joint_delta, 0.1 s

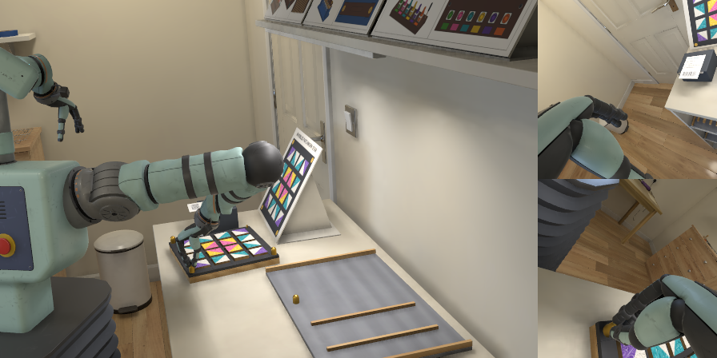R joints 48 97 -68 128 -77 40 114, 329 -269 53, 0 0 -100, 19 98 0, 2, tips 13 31 105, 18 45 106, 4 46 106. L joints 146 59 -97 118 127 -88 113, 401 55 379, 0 0 -100, -100 0 0, 81, tips 13 10 103, 18 -89 104, 3 -90 105. Torso joints 255. Base. Camera -1067 -867 717, 92 25 -29, 24 -97 -8

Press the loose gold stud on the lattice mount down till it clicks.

R492489495487498494491498t500506498i499496498m500499499 L499497500496500500499500 B500500500
